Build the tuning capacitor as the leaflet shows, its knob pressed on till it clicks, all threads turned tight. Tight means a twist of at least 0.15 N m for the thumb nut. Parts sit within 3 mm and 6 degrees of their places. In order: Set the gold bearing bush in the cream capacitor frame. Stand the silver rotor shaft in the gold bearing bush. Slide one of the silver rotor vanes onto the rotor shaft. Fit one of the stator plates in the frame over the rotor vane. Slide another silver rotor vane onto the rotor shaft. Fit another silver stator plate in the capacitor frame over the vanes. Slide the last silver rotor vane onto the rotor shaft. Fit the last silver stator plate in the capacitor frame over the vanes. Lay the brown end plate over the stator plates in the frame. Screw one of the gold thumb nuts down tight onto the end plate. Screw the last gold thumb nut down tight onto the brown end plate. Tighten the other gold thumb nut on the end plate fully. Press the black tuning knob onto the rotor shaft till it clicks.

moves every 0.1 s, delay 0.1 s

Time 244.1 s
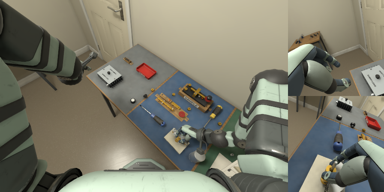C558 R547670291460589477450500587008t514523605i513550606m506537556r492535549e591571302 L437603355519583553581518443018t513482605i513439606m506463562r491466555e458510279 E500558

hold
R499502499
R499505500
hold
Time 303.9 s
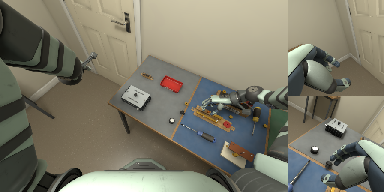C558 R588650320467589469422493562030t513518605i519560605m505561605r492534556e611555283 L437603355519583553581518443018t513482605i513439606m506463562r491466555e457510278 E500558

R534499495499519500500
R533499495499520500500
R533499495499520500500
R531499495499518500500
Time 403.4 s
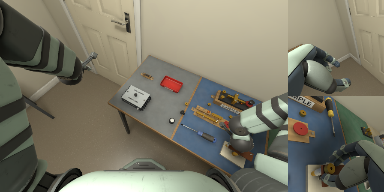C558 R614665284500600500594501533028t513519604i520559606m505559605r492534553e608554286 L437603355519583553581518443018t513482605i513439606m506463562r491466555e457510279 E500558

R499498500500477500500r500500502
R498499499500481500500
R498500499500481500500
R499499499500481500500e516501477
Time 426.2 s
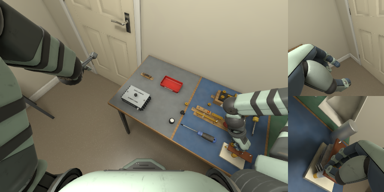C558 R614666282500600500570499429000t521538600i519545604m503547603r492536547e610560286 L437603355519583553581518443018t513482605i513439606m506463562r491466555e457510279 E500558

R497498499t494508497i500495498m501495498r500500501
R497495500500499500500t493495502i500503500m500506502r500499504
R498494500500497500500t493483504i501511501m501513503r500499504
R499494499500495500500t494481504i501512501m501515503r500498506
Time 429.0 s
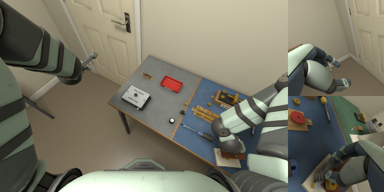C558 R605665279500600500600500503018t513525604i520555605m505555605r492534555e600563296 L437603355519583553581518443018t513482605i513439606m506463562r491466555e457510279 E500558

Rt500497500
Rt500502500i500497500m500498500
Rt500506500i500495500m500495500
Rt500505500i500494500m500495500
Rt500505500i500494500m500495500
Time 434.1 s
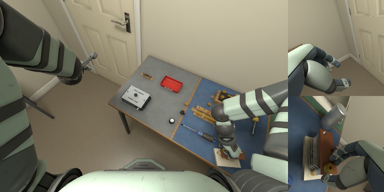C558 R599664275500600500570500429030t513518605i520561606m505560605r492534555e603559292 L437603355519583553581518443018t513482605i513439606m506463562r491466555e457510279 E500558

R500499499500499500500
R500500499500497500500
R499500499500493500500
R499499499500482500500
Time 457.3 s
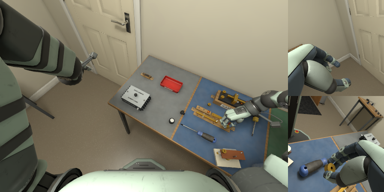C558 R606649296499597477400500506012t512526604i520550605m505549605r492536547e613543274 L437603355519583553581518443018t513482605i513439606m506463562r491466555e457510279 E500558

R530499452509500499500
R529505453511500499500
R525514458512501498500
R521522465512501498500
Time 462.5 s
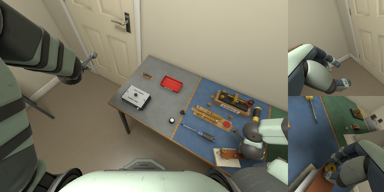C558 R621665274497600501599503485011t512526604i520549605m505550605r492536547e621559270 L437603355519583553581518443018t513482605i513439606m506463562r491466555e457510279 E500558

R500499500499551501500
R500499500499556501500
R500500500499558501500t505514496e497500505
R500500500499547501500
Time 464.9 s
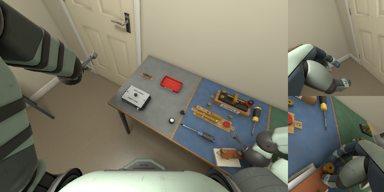C558 R621664274497600501595503531028t512519604i520559605m505560605r492533555e621550263 L437603355519583553581518443018t513482605i513439606m506463562r491466555e457510279 E500558

R500499499501481499500
R500499500501480499500
R499499500501477500500
R499499500501474500500
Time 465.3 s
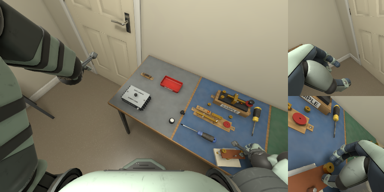C558 R621664273497600501582502557028t512519604i520559605m505560605r492533555e622550260 L437603355519583553581518443018t513482605i513439606m506463562r491466555e457510279 E500558

R499498500502472499500
R499498500502470499500e506507488
R499499500502461499500
R499499500502451499500
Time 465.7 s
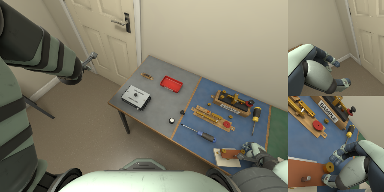C558 R621664274497600501556501583028t512519604i520559605m505560605r492533555e624552257 L437603355519583553581518443018t513482605i513439606m506463562r491466555e457510279 E500558

R499499499502444499500
R498499499501443499500
R498499498501442499500
R498499499501443499500
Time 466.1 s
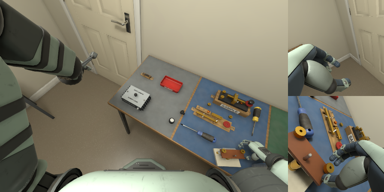C558 R621664274498600501471498596028t512519604i520559605m505560605r492533555e624555259 L437603355519583553581518443018t513482605i513439606m506463562r491466555e457510279 E500558

R499499499501443499500
R499499499501443499500
R499499498501444499500
R499499498501443499500
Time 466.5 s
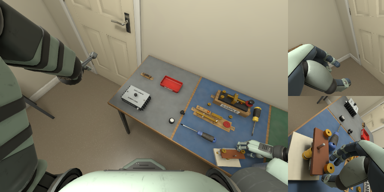C558 R621664273498600502410497544028t512519604i520559605m505560605r492533555e621557267 L437603355519583553581518443018t513482605i513439606m506463562r491466555e457510279 E500558

R499499499501444499500
R498499500501444499500
R498499500501444499500
R499499499501446499500e457512549
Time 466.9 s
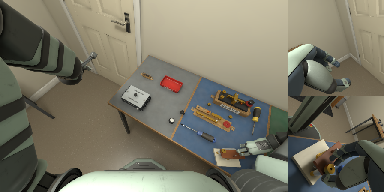C558 R621664273498600502406499465028t512519604i520559605m505560605r492533555e610562286 L437603355519583553581518443018t513482605i513439606m506463562r491466555e457510279 E500558

R499499499501464500500
R499499499501485500500
hold
hold
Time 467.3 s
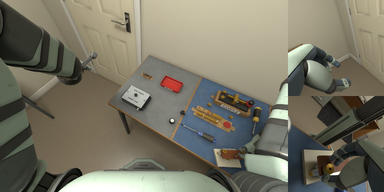C558 R622664273497600502423499436028t512519604i520559605m505560605r492533555e602564293 L437603355519583553581518443018t513482605i513439606m506463562r491466555e458510278 E500558

hold
R498499500
R498499501499500499500t500503500i500498500m500498500
R498500501498500498500t500505500i500496500m500496500
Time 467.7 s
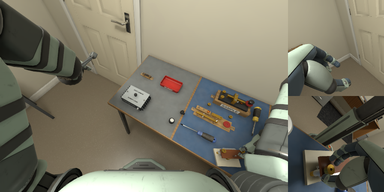C558 R621664273498600502423499437027t512519604i520559605m505559605r492533555e602564294 L437603355519583553581518443018t513482605i513439606m506463562r491466555e457510279 E500558

R498501500499500497500
R499501499t500504500i500496500m500496500
Rt500504500i500496500m500496500
R499500499i500496500m500496500
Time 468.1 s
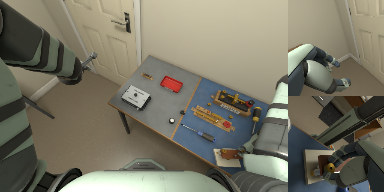C558 R622664273500600501423500437017t513525604i520554605m505554605r492533555e601564295 L437603355519583553581518443018t513482605i513439606m506463562r491466555e457510279 E500558

Rt500504500i500496500m500496500
Rt500499500i500496500m500501500
Ri499495500
Rt500506498i499499499m500497499
R499499499500503500500t501513496i499497498m500494498r500500498
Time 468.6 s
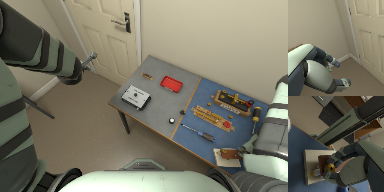C558 R621664273500600500423500437015t513525605i520550606m505554605r492533555e600564295 L437603355519583553581518443018t513482605i513439606m506463562r491466555e457510279 E500558

R499499499500508500500t501511498m500495499
R499499499500520500500t501511497i499496499r500500497
R499499498500537500500t501511497m500495498
R499499498500549500500i499495499r500500498
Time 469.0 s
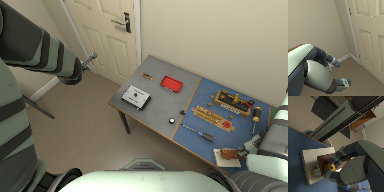C558 R621664273500600500408500461013t513527604i520551605m505553605r492534552e608562287 L437603355519583553581517443018t513482605i513439606m506463562r491466555e457510278 E500558

R499499498501554500500m500494498r500500498
R498499499501554500500i499495498r500500498
R498500499500554501500t502512496m499493497r500500498
R498500500500554501500t502513496i499494498m499492497r500500498
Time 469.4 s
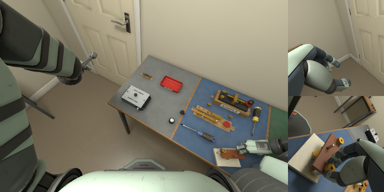C558 R621665274500600500407500537012t512527604i520550605m505553605r492534550e620557270 L437603355519583553581518443018t513482605i513439606m506463562r491466555e457510279 E500558

R498499500500554500500r500501498
R499499500501554500500t502515495
R499499500501553500500
R499499500500554500500r500501499
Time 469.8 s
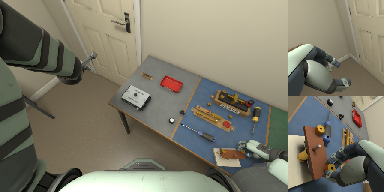C558 R621665274500600500459500591012t512527604i520550605m505552605r492534548e624555261 L437603355519583553581518443018t513482605i513439606m506463562r491466555e457510279 E500558

R499500500500554500500m500493497
R500500500500554500500
R500499500500554499500e502498491
R500499500500549499500
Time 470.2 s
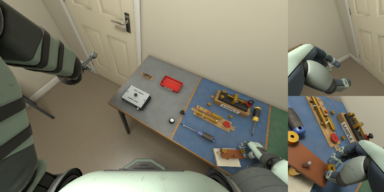C558 R621665274499600500535501594012t512527604i520550605m505552605r492535547e625553257 L437603355519583553581518443018t513482605i513439606m506463562r491466555e457510279 E500558

R500499499501540499500
R500500499500533500500
R500500499500530500500
R500500499500526500500e493491514
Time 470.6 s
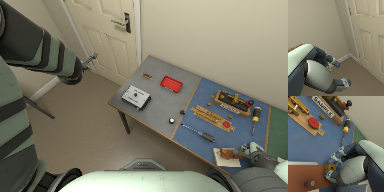C558 R621665274500600500577500564011t512527604i520550605m505552605r492535547e624552258 L437603355519583553581518443018t513482605i513439606m506463562r491466555e457510279 E500558

R500500499500522500500e492493517
R500500499500519500500e492498520
R500500499500519500500e493505521
R500499499500519500500e493511522
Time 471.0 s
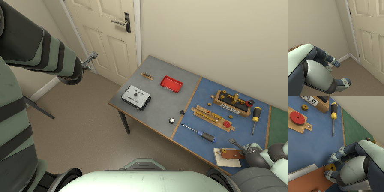C558 R621665274500600500592500539011t511528604i520550605m505553605r492535547e621551266 L437603355519583553581518443018t513482605i513439606m506463562r491466555e457510279 E500558

R500499499500519500500e491512525
R500500499500525500500
R500500499500532500500e484511533
R500499499499536500500
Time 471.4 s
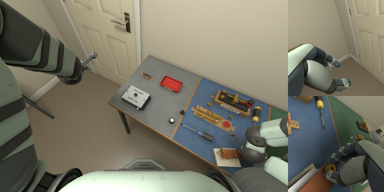C558 R621665274500600501600500506011t511527604i520550605m505553605r492535547e616556276 L437603355519583553581518443018t513482605i513439606m506463562r491466555e457510279 E500558

R500500499499542500500
R500500498500549500500e495502507
R500499498500554500500
R500500498500554501500t504514495m500491496r499501499
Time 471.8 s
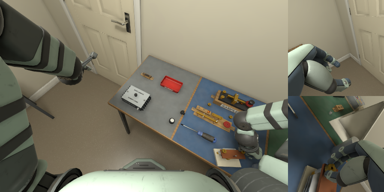C558 R622664274501600501583500444011t511527604i520550605m505553605r492535547e614556280 L437603355519583553581518443018t513482605i513439606m506463562r491466555e458510278 E500558

R499500498500538501500
R499499498500517501500
Rt503512496m500493497
Rt502509498i499496499m500494498
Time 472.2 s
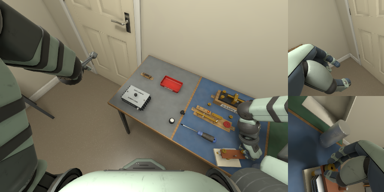C558 R621664274500600501559501419012t513527604i520550605m505552605r491536546e615556279 L437603355519583553581518443018t513482605i513439606m506463562r491466555e457510278 E500558

hold
Rt502510497
Rt502511497
R499500498
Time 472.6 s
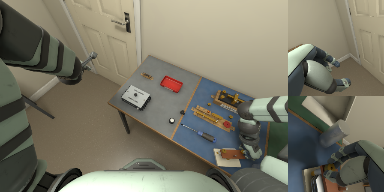C558 R621664274500600501559501420012t513527604i520550605m505552605r491536546e615556279 L437603355519583553581518443018t513482605i513439606m506463562r491466555e457510279 E500558

Rm500494497
Rt502512496i499495498
Rt502513496m500493497
Rt501514496i498494498
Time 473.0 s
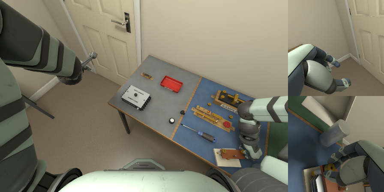C558 R621665274500600501559501420012t513527604i520550605m505552604r491536546e615556278 L437603355519583553581518443018t513482605i513439606m506463562r491466555e457510278 E500558

Rt501508498i499497499m500496499
R499498499t500501500i500499500m500499500
R499497499500498500500t500499500i501500500m500501500
R499497499500496500500i500501500
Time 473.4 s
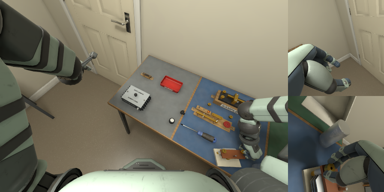C558 R621664274500600500560501420014t513525605i521551605m505553605r491536546e615556278 L437603355519583553581518443018t513482605i513439606m506463562r491466555e457510278 E500558

R499497499500487499500t500500499i500501500m500501500
R499498499500469499500t500499500i500502500m500501500
R499499499500453499500t500496500i500504500m500504500e496499506
R498499499499447500500t500494500i500507500m500506500r500499504
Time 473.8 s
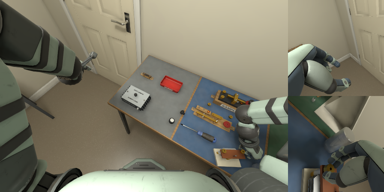C558 R621664274500600500586500450018t513523605i521553605m505555605r491536546e613555280 L437603355519583553581517443018t513482605i513439606m506463562r491466555e457510278 E500558

R498499498500450500500
R499499499500460499500t500498500m500502500r500500505e510500486
R499499499501468499500i499502500r501499505e512497481
R499500500500472500500e509489482
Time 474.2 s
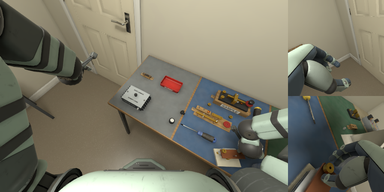C558 R621664274500600500600500508028t513519605i520559605m505559605r491535552e617555276 L437603355519583553581518443018t513482605i513439606m506463562r491466555e457510279 E500558

R499499499500474500500r500499503e507484481
R499499499500478500500r500499502
R498499499500481500500
R499500500500482500500
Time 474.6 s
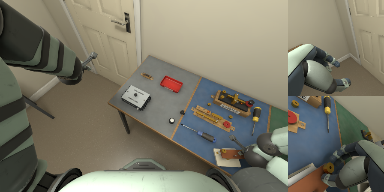C558 R621664273500600499592500539028t513519605i520560605m505559605r492534555e619549268 L437603355519583553581518443018t513482605i513439606m506463562r491466555e457510279 E500558

R499499500500482500500
R500499500501482500500
R499499500501481500500
R499499500501475500500e510512484
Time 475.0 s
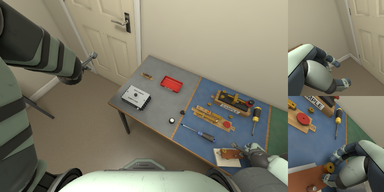C558 R621664273500600499580501561028t513519605i520560605m505559605r492534555e621551265 L437603355519583553581518443018t513482605i513439606m506463562r491466555e457510279 E500558

R499498500501467500500
R499498500501462500500
R499499500501455499500
R498499500501449499500
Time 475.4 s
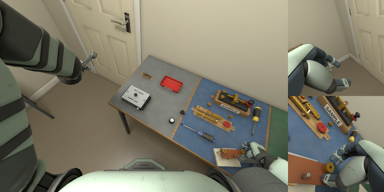C558 R621664274500600500538500593028t513519605i520560605m505559605r492534555e623554262 L437603355519583553581518443018t513482605i513439606m506463562r491466555e457510279 E500558

R498499499500446500500
R499499499500445500500
R499499499500446500500
R498499498500445500500
